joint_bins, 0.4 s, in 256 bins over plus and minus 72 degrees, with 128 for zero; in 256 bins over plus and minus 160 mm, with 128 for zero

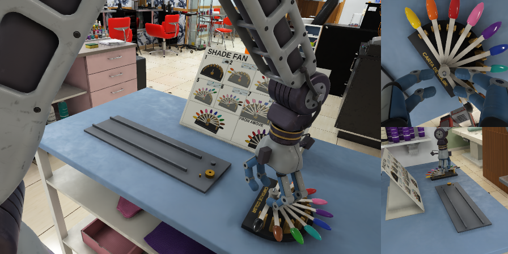R joints 32 26 111 0 43 88, 726 -268 48, -1 0 -100, -49 -87 0, 35, tips 18 -25 131, 18 26 131, -18 24 131, -18 -24 131. Torso joints 361. Base. Camera 267 -325 437, 76 45 -48, 54 -84 6

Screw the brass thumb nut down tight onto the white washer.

128 127 128 128 129 128 66 128 128 128 128 128 128 128 128 128 128 128 128 128 128 128 128
